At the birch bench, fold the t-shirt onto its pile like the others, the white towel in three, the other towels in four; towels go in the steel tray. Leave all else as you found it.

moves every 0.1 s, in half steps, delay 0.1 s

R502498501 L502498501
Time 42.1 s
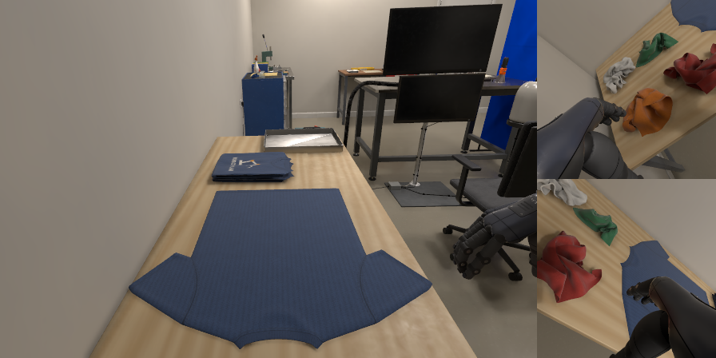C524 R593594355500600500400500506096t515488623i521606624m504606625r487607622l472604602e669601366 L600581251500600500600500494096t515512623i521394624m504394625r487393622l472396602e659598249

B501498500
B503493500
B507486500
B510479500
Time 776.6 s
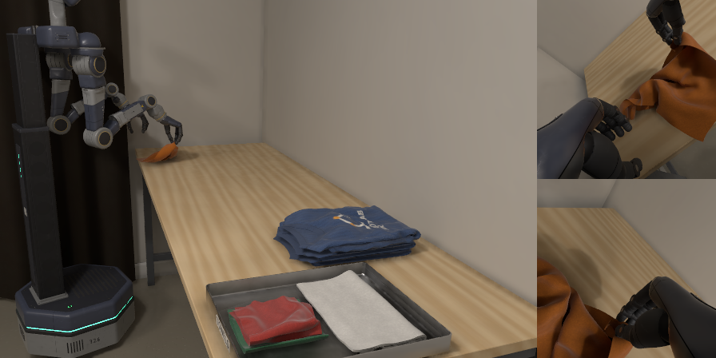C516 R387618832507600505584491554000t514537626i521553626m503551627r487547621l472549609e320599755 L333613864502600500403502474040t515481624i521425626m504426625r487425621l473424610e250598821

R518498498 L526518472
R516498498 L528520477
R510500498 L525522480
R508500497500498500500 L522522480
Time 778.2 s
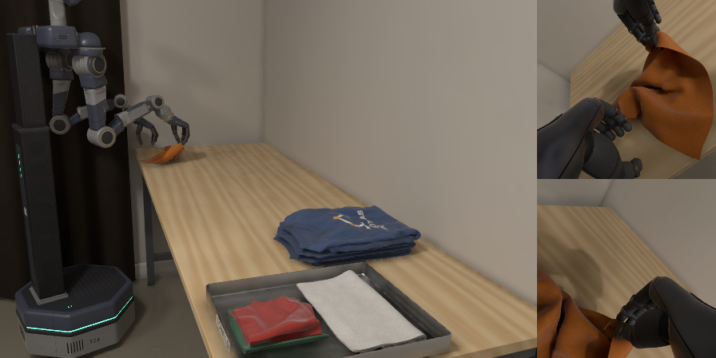C516 R394618831507600505584491554000t514537626i521553626m503551627r487547621l472549609e322599758 L347625851501600500404501474040t515481624i521425626m504426625r487425621l473424610e249599828

L513518454501496501500
L512520456
L510520460501498499500
L508522469
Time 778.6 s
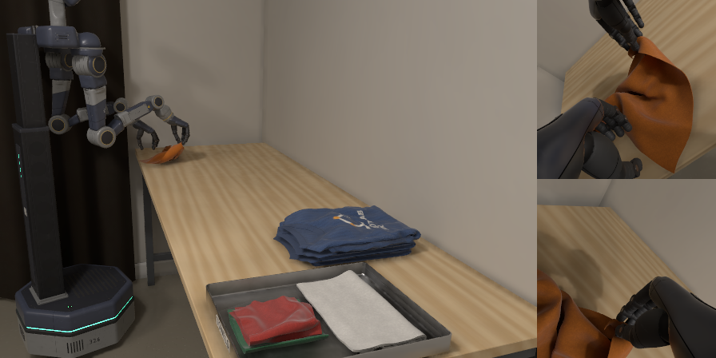C516 R394618831507600505584491554000t514537626i521553626m503551627r487547621l472549609e322599758 L350630841501600501404501472040t515481624i521425626m504426625r487425621l473424610e249599829

L505522474
L502522480e500500492
L501520487e498500487
L500520494
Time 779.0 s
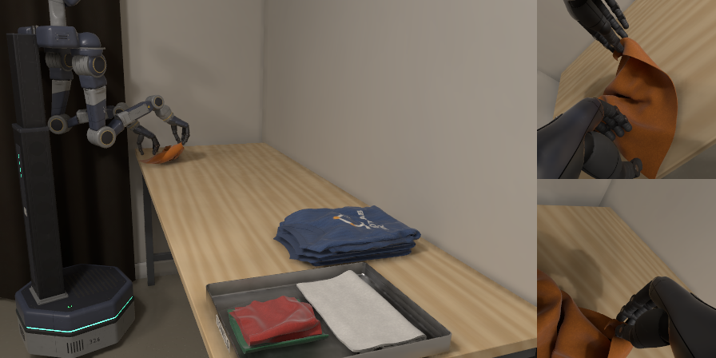C516 R393618831507600505584491554000t514537626i521553626m503551627r487547621l472549609e322599758 L351635836501600501404501471040t515481624i521425626m504426625r487425621l473424610e249599828

L498520496
L497518497
L499514499
L499510499
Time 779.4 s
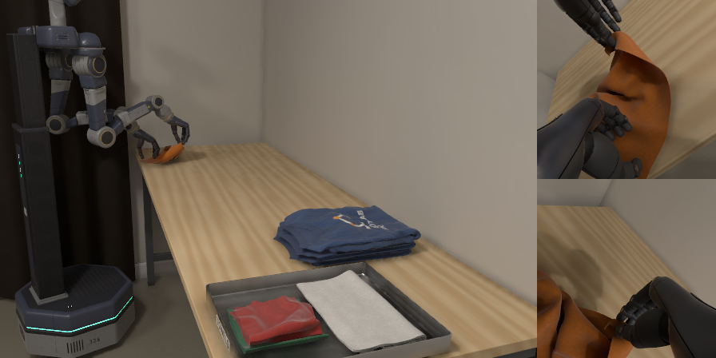C516 R394618831507600505584491554000t514537626i521553626m503551627r487547621l472549609e322599758 L351639836501600501404501471040t515481624i521425626m504426625r487425621l473424610e248599825

hold
hold
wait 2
L497498500
L499498501
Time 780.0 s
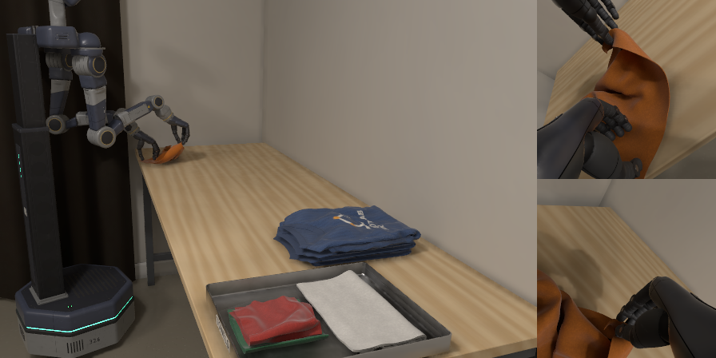C516 R394618831507600505584491554000t514537626i521553626m503551627r487547621l472549609e322599758 L351640836501600501404501471040t515481624i521425626m504426625r487425621l473424610e248599825

L499498501
hold
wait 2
L499502499
hold
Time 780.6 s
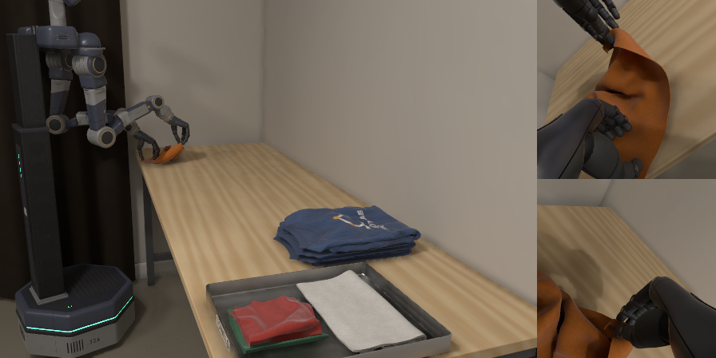C516 R394618831507600505584491554000t514537626i521553626m503551627r487547621l472549609e322599758 L352640836501600501404501471040t515481624i521425626m504426625r487425621l473424610e248599825

L499502499
L497504500
L497504500
L499504499
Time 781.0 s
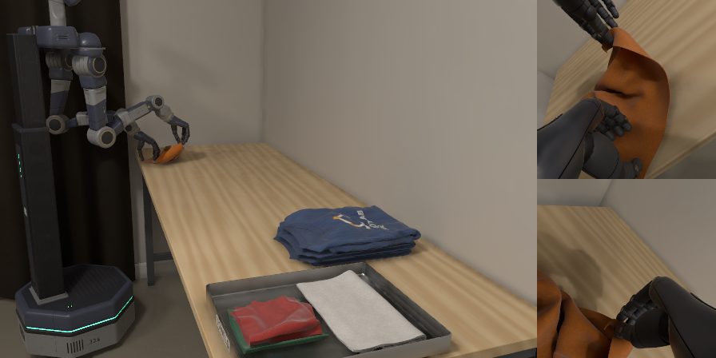C516 R394618831507600505584491554000t514537626i521553626m503551627r487547621l472549609e322599758 L352641836501600501404501471040t515481624i521425626m504426625r487425621l473424610e248599824

L499506499
hold
hold
Lt501495500i500506499m500505500r500505500l499503500
hold
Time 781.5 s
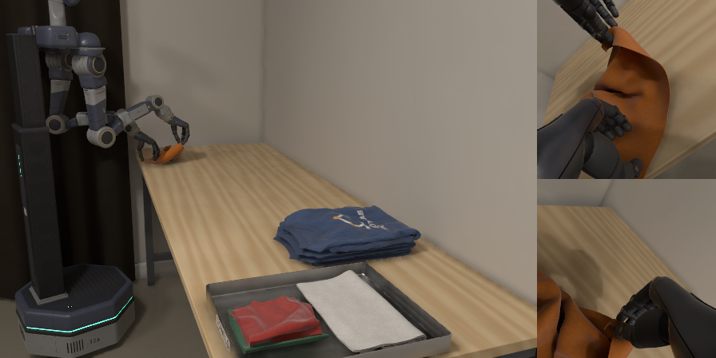C516 R393618831507600505584491554000t514537626i521553626m503551627r487547621l472549609e322599758 L352641836501600501404501471040t514481624i521425626m504426625r487425621l473424610e248599825

Li500506500
Li500504500m500505500r500505500l500504500
Lt500496500i500504500l500505500
Li500505500m500505500r500505500
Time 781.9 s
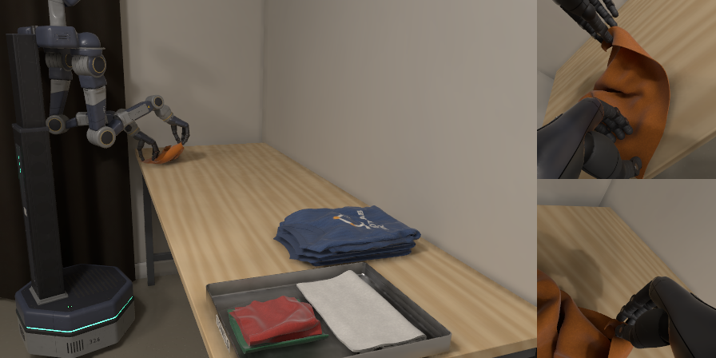C516 R393617831507600505584491554000t514537626i521553626m503551627r487547621l472549609e322599758 L351641836501600501404501471031t515479624i521432625m504432625r487432621l472428610e248599825

Lt500495500m500505500r500505500l500506500
L500504500i500504500m500505500r500505500l500506500
Lt501495500i500505500m500505500r500505500l500506500
Lt501495500i500505500m500505500r500505500l500507499
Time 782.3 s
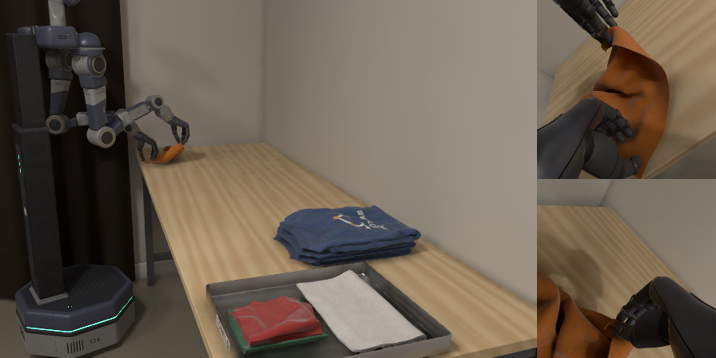C516 R393618831507600505584491554000t514537626i521553626m503551627r487547621l472549609e322599758 L351641836501600501404501471023t514476624i521437625m504438625r487438621l472435610e248599826

L497506500t501494500i500505500m500505500r500505500l500507500
Lt501494500i500505500m500505500r500505500l500506500
Lt500494500i500505500m500505500r500505500l500505500
Lt500494500i500506500m500505500r500505500l500506500
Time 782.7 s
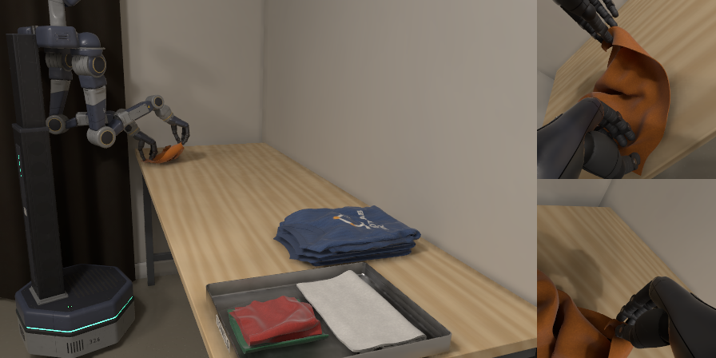C516 R393617831507600505584491554000t514537626i521553626m503551627r487547621l472549609e322599758 L351641836501600501404501471013t515471625i521443626m504444625r487444622l472443610e248599825

L499504499t500494500i500506500m500505500r500505500l500506500
Lt500493500i500506500m500505500r500505500l500506500
L499506499t500493500i500507499m500506500r500505500
L499506499t500495499i500504499m500501499r500504500
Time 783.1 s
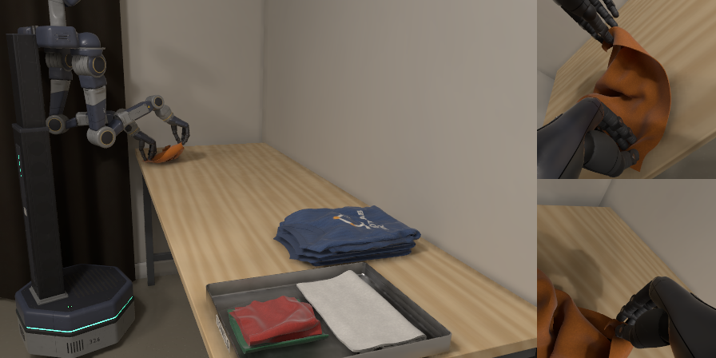C516 R393618831507600505584491554000t514537626i521553626m503551627r487547621l472549609e322599758 L351640836501600501404501471004t515468625i521449626m504449626r487450622l472450610e248599825

L499506499t501490497i500505498m500503498
Lt501485496i500506498m501504498
L499504499t501484495i499507497m501505498
hold
hold
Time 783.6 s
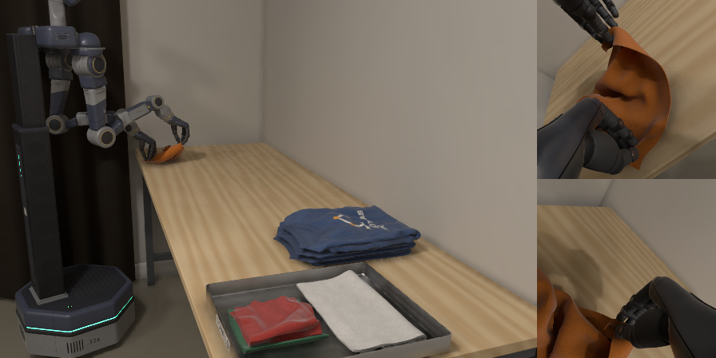C516 R393618831507600505584491554000t514537626i521553626m503551627r487547621l472549609e322599758 L352640836501600501404501471000t515466625i521452625m504450626r487453622l472451609e248599825

hold
L497506500
hold
hold
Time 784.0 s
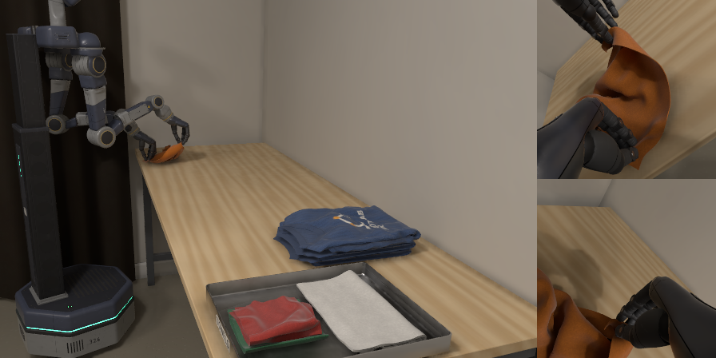C516 R393617831507600505584491554000t514537626i521553626m503551627r487547621l472549609e322599758 L351641836501600501404501471000t515465625i521451625m504450626r487453622l472451609e248599825

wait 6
L499508499
hold
L497506500
hold
hold
hold
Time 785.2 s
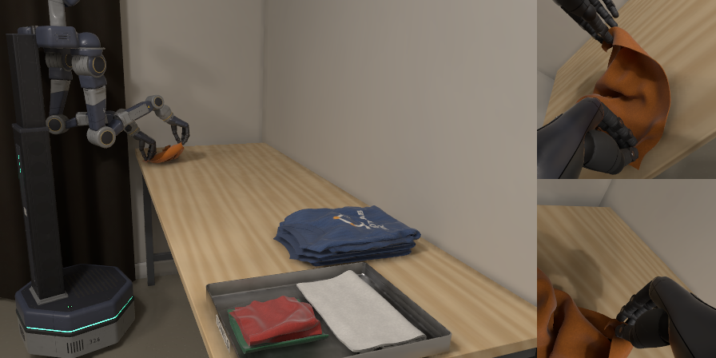C516 R393617831507600505584491554000t514537626i521553626m503551627r487547621l472549609e322599758 L352641836501600501404501471000t515465625i521451625m504450626r487453622l472451609e248599825

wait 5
R499498499 L499500501
R499496499 L499492501
R500494497 L500484503
R500492494 L499478504
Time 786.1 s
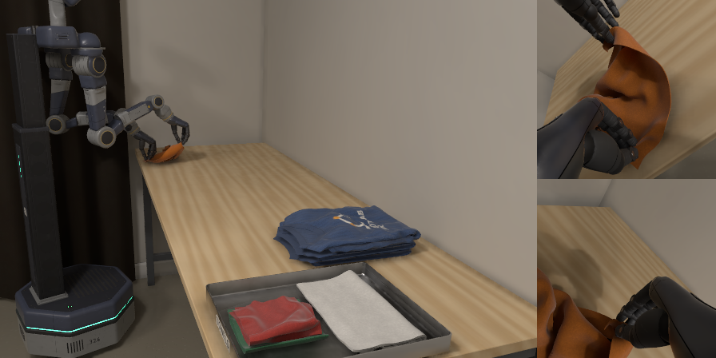C516 R394617831507600505584491554000t514537626i521553626m503551627r487547621l472549609e322599759 L352639837501600501404501471000t515465625i521451625m504450626r487453622l472451609e248599826

R498492493501502499500 L497474509499498499500
R500490492 L499472510500496497500
R501488490501502499500 L500470514500494497500
R501486490501502499500 L500468517500494497500
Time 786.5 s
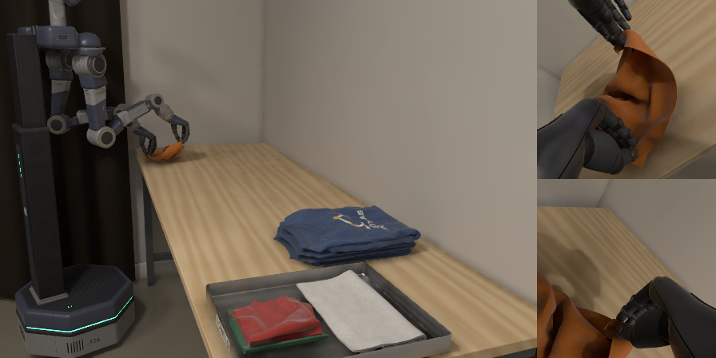C516 R394615829508600506584490553000t514537626i521553626m503551627r487547621l472549609e322599758 L352633839502600501405502469000t515465625i521451625m504450626r487453622l472451609e249599829

R501486490500502497500 L499466518501494499500
R500486489500502497500 L500466517501496499500
R500486489501504499500 L500466517500496497500
R501488487501504499500 L502468516500496497500
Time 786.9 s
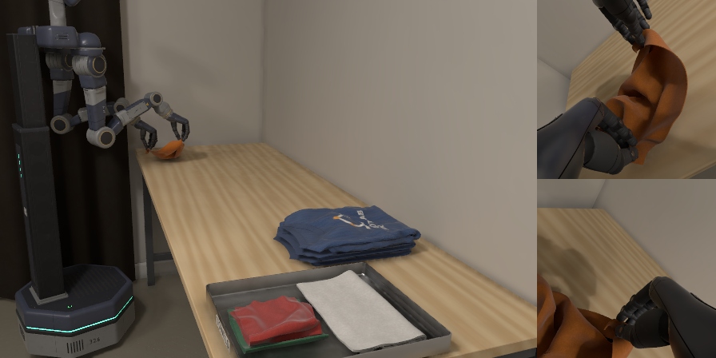C516 R395612827510599506585489551000t514537626i521553626m503551627r487547621l472549609e322599757 L352626843504600501406504465000t515465625i521451625m504450626r487453622l472451609e251599835

R500492492 L500482508
hold
L497498500
hold
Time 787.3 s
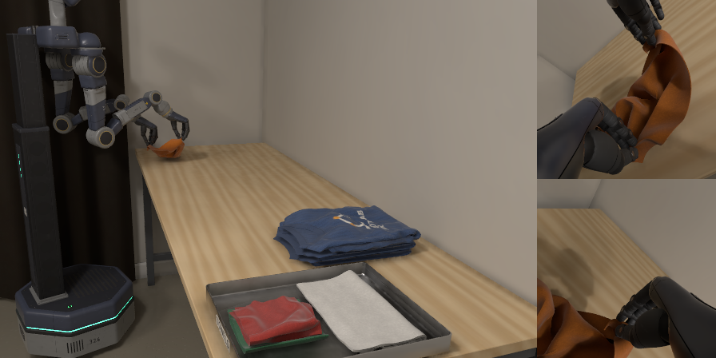C516 R395611826510599506585488551000t514537626i521553626m503551627r487547621l472549609e322599757 L353623844504600501407505464000t515465625i521451625m504450626r487453622l472451609e252599837

hold
R499498499501500499500
hold
R499500499
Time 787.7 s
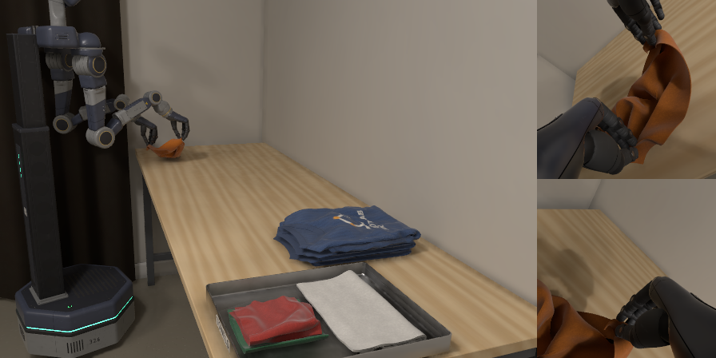C516 R395611826511599507585487551000t514537626i521553626m503551627r487547621l472549609e321599757 L353623844504600501407505464000t515465625i521451625m504450626r487453622l472451609e252599837

hold
hold
hold
hold
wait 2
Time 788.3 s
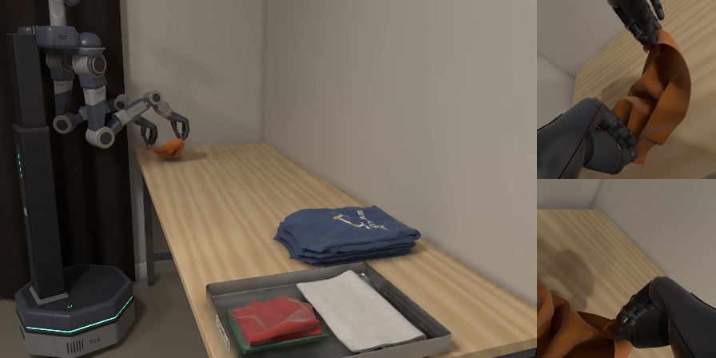C516 R395611826511599507585487551000t514537626i521553626m503551627r487547621l472549609e321599757 L353623844504600501407505464000t515465625i521451625m504450626r487453622l472451609e252599837

hold
hold
hold
hold
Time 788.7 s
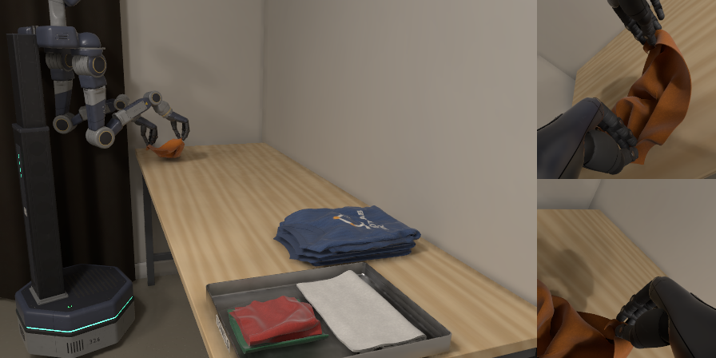C516 R395611826511599507585487551000t514537626i521553626m503551627r487547621l472549609e321599757 L353623844504600501407505464000t515465625i521451625m504450626r487453622l472451609e252599837

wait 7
R499496499 L499496501
R497480497501502499500 L500476506500500497500
R497462497501504496500 L500452511501500496500
R497456497503504494500 L500442514503502494500
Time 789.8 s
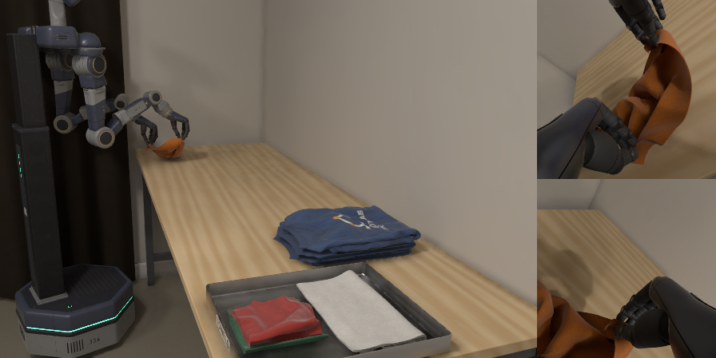C516 R395608826512599507586486550000t514537626i521553626m503551627r487547621l472549609e322599758 L353620845506600501407506464000t515465625i521451625m504450626r487453622l472451609e253599841

R498456496503504494500 L499442516503502494500
R497456494503504494500 L500442514501502496500e521490553
R497456494503504494500 L500442514501502496500e526486557
R498456496503504494500 L502442516503502494500
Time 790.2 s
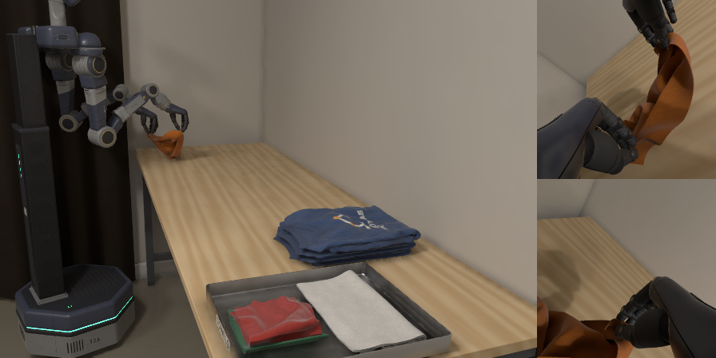C516 R395599825516598509587482546000t514537626i521554626m503551627r487547621l472549609e323598760 L353607849510599503407510466000t515465625i521451625m504450626r487453622l472451609e257597851

R498456496503504494500 L502442516503502494500
R497456497503506494500 L503440517504504496500
R500514511499498501500 L497506509497498500500 B500500501
hold
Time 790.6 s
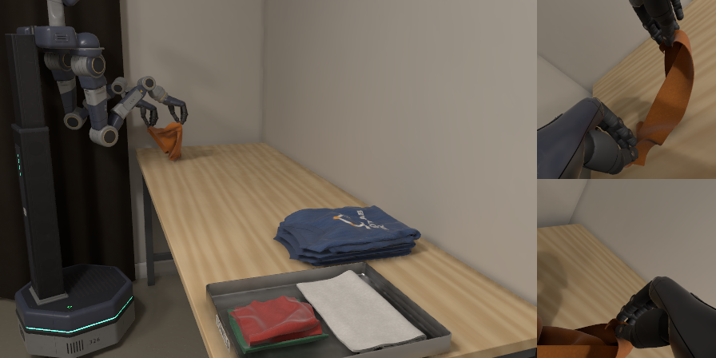C516 R395590824520597511587477543000t514537626i521554626m503551627r487547621l472549609e324598762 L354601850511599504407512466000t515465625i521451625m504450626r487453622l472451609e258596853

hold
hold
hold
hold
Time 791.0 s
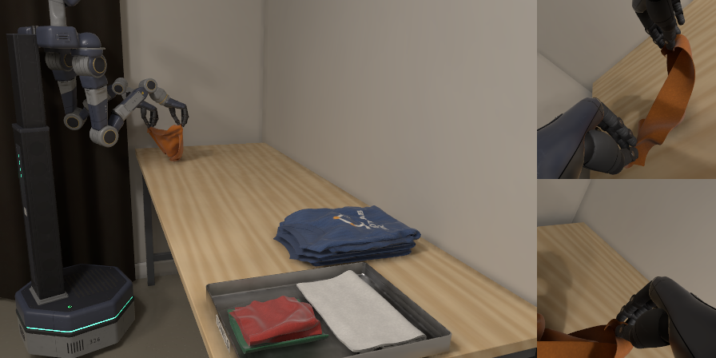C516 R395594825518598510587479545000t514537626i521554626m503551627r487547621l472549609e324598761 L353602850511599503407512466000t515465625i521451625m504450626r487453622l472451609e258596853

hold
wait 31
B500496498
B500487494
B500474489
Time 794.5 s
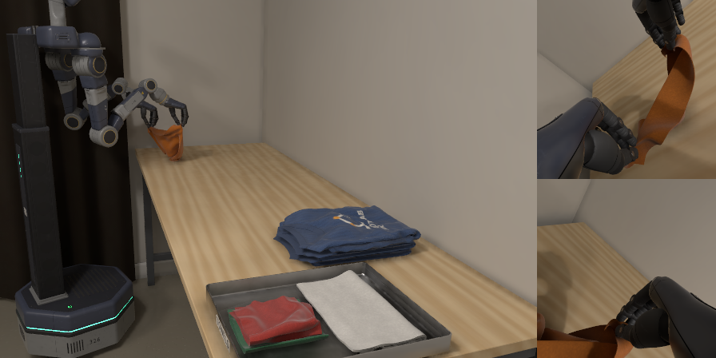C516 R395594824518598510587479545000t514537626i521554626m503551627r487547621l472549609e325598759 L354602850512599503407512466000t515465625i521451625m504450626r487453622l472451609e260596851

B499462483
B498452479
B498445476
B498442475
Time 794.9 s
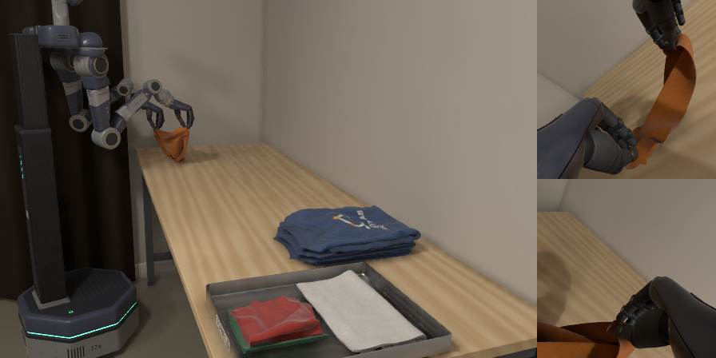C516 R409595802519598509589479540000t514537626i521554626m503551627r487547621l472549609e335598739 L369602830512599502405512471000t515465625i521451625m504450626r487453622l472451609e277596835

B498442475
B498445476
B498451478
B499459481
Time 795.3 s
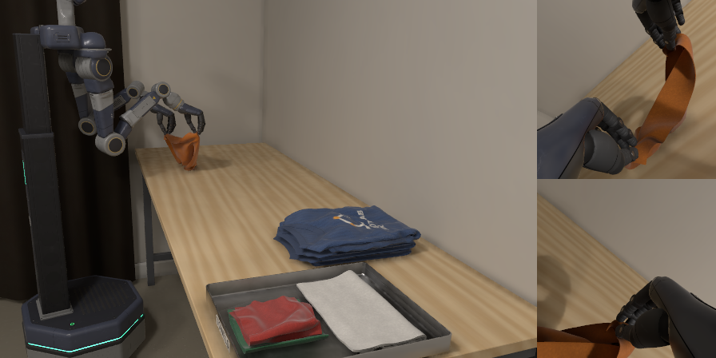C516 R425595770519598507592479533000t514537626i521553626m503551627r487547621l472549609e346598714 L387602800512599502403512479000t515465625i521451625m504450626r487453622l472451609e295596814

B499468485
B499480491
B501492497
B506494497
